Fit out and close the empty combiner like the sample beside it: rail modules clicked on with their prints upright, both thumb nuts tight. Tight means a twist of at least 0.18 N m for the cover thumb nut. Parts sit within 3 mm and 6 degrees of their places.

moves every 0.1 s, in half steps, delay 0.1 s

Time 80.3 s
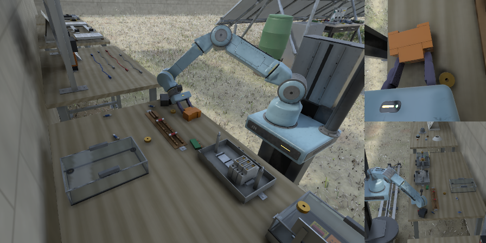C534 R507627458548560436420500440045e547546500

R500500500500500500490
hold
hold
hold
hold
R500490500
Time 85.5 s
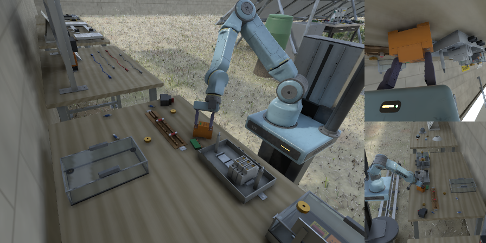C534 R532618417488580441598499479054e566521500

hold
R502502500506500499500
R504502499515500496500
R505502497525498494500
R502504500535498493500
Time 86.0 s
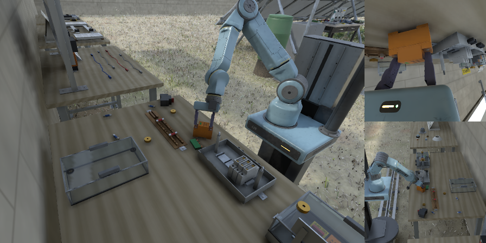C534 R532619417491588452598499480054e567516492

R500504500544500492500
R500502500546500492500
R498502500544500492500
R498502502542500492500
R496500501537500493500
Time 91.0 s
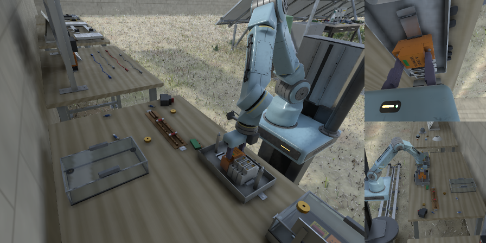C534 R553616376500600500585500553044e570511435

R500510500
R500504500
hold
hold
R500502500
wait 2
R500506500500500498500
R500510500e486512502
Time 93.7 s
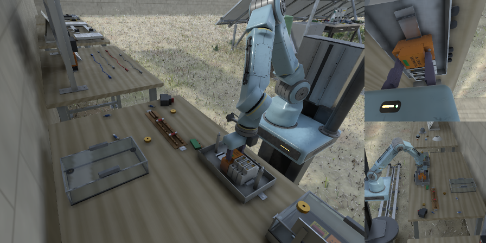C534 R553617376500600500585500553044e569512435

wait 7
R500500500500500500510
R500500500500500500509
hold
R500500500
hold
hold
R502492502
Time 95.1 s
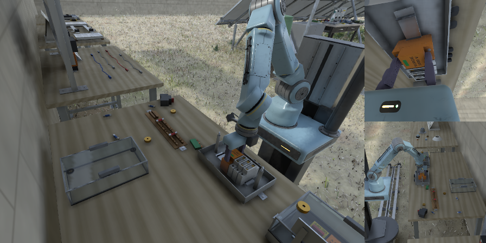C534 R554617376500600500585500553053e569512435

R504482503
R504468503
R499458504500498500503
R491460519500494502500
R480470538497490506500
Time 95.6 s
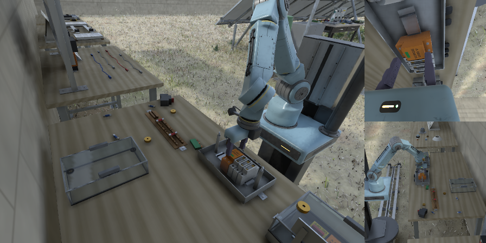C534 R553609378499600500584501555056e573507440

R462488569494482511500
R446502595493474517500
R440508606495470520500
R440510608497470522500
R440510608499472522500
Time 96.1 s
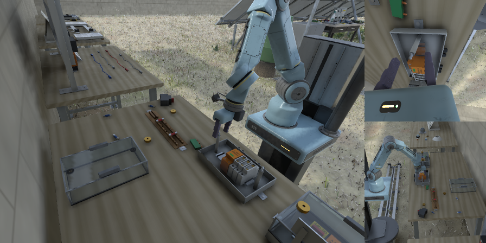C534 R539609402485599493568515572056e578502456

R442508607503472523500
R440508608507472523500
R440508608508474525500e511496538
R440508604510476526500
R443508603513476524500
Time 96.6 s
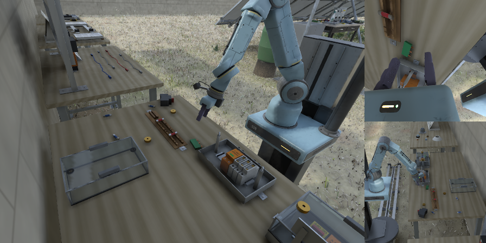C534 R521611434463592493540523589056e581500467

R456506579512480518500
R468504556508486513500
R475502547506490511500
R477504545507490509500
R473504549508490511500
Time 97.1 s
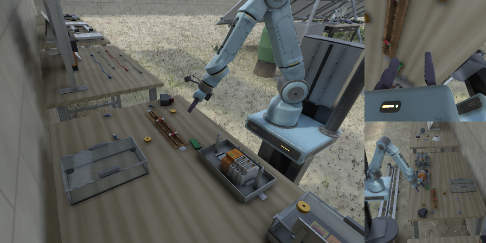C534 R513612448454588494527520594056e581500468

R467504558508488513500
R462502563508486515500
R460502567510484518500
R452504582513480520500
R443504599515478522500
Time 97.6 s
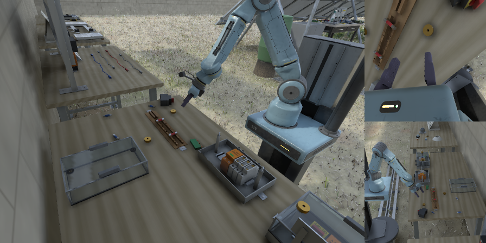C534 R502613467442581495511514598056e577507489

R443506601515478524500
R445504597513478524500e508564626
R451502584511482520500e514566615
R460502569510486518500e515560591
R470502550508490513500e513548567
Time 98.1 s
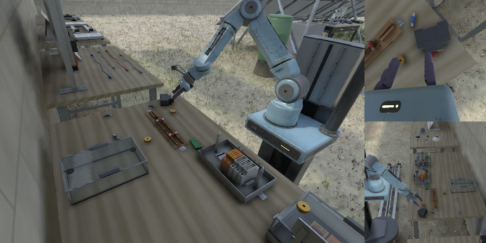C534 R489615490429570493493503600056e579522518

R480500538507492509500e511536548
R489500519
hold
hold
hold
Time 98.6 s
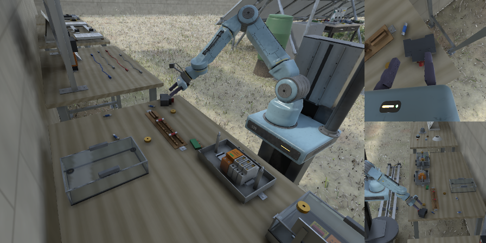C534 R486615495426567492489499599056e581526524

hold
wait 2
R499514506500500502500
R499530510e498542538
R499538510e499554546
R499536506e498554540
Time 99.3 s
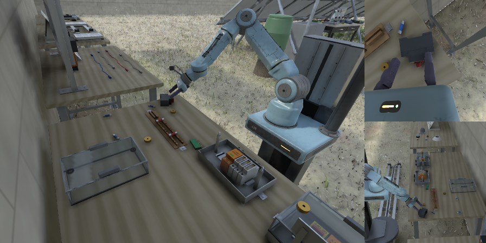C534 R486620497426567492489500599056e580534530

R500530502e498546530
R498526502500502502500
R498520498
R500514498e496522512
R500506500e501512508
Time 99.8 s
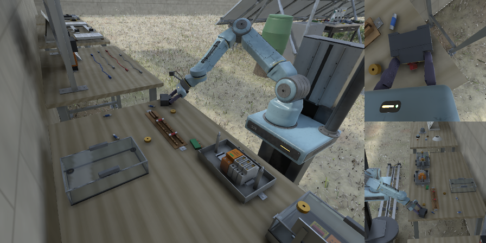C534 R486627497426566493490499599056e579543536

hold
hold
R500500500500500500481
hold
hold
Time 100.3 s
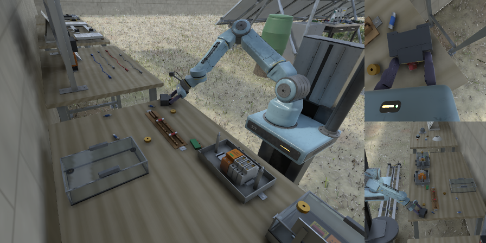C534 R486627497426567493490499599045e579544536

hold
hold
hold
hold
R500500500500500500490
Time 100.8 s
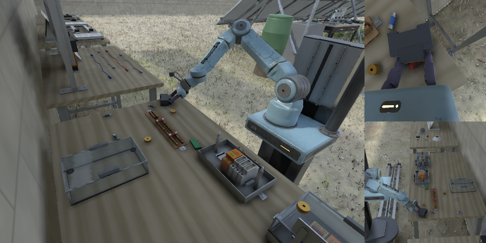C534 R486627497426566493490500599044e579544536

hold
hold
hold
hold
R500490500
R500478500
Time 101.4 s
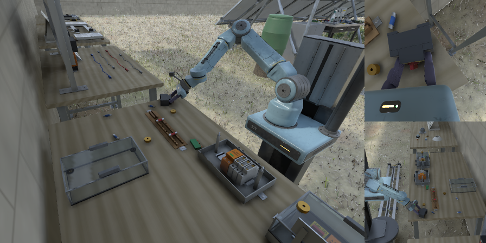C534 R486627497426567493490500599044e579543536

R500458500500502498500
R501444506503506496500
R502432512509518491500
R505432519514530488500
R512446512511536483500
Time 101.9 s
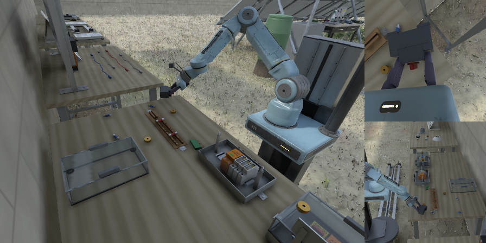C534 R486611500430571506502494600044e581522519

R519466507505536480500
R525476498499538478500e496456431
R537486485494540473500e499478465
R548494477488540470500e500486476
R552500459485540467500e497490479
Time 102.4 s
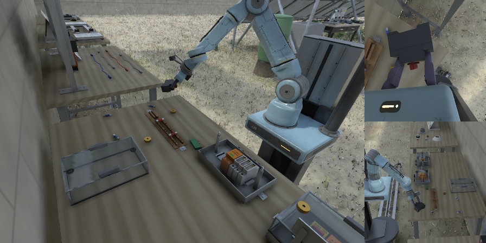C534 R495605498453585525535492593044e580511503

R556504448481538465500e494498487
R558508438477534466500e492504497
R555508429472530468500
R550506422470528469500
R546506420468526469500
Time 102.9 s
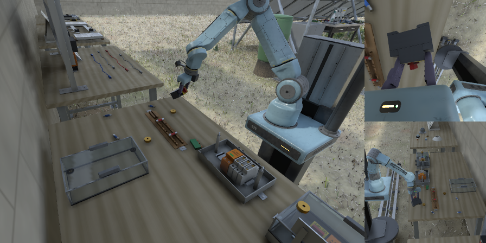C534 R510607480489599513560496580044e578511501

R543506413466522469500
R537504412466520471500
R533500410466520473500e476532525
R530498407463520474500
R525500411463518474500
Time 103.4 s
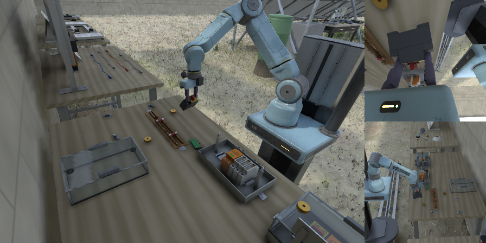C534 R520607456515597481574502567044e572518506

R521504412464516472500
R518510416464516472500
R513516423465516475500
R511518437469514477500
R507520451477510480500
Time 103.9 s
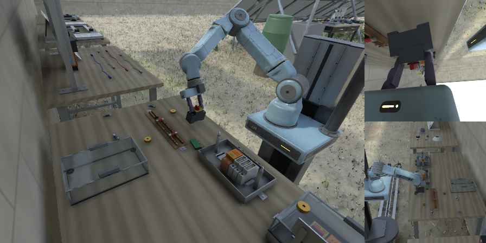C534 R525611433533578447584501554044e562533511

R504524470486506488500
R502526484493504495500
R503518496
hold
hold
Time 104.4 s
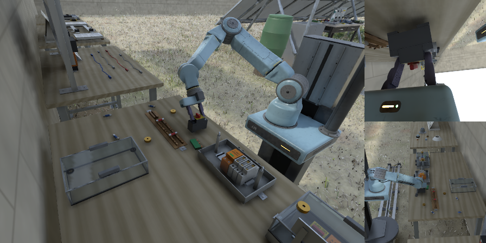C534 R526615430535574443585500552044e558540513

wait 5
R498502500502500498500
R498506498
R500508498502500498500
R502508500
R500508500
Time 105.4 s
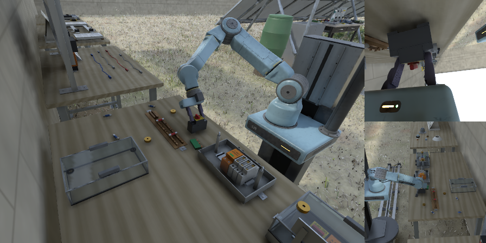C534 R525617430536575444585498552044e557540512

R500508500
R500508500
R500508500
R500508500
R500500500
